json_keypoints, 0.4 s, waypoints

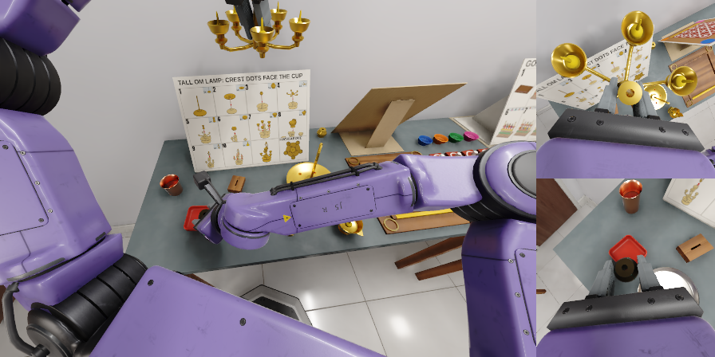R 268 233 86, 17 68 -71, 97 -24 0, 41. L 578 191 391, 46 -10 -88, -21 -98 0, 29. Base. Head 18 52. Camera 123 23 497, 59 19 -79, 31 -95 0
{"right": {"points": [247.4, 151.3, 170.6, 238.1, 240.8, 85.6, 297.1, 226.1, 85.5]}, "left": {"points": [522.9, 202.6, 497.5, 572.5, 166.6, 391.4, 582.8, 214.8, 391.3]}, "base": [0.0, 0.0, 0.000], "head": [0.312, 0.905]}

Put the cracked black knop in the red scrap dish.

{"right": {"points": [261.3, 204.9, 132.8, 257.7, 293.6, 48.2, 306.9, 281.0, 48.0]}, "left": {"points": [520.5, 202.4, 500.4, 573.6, 181.4, 394.4, 577.6, 201.0, 394.4]}, "base": [0.3, 0.0, 0.000], "head": [0.314, 0.902]}
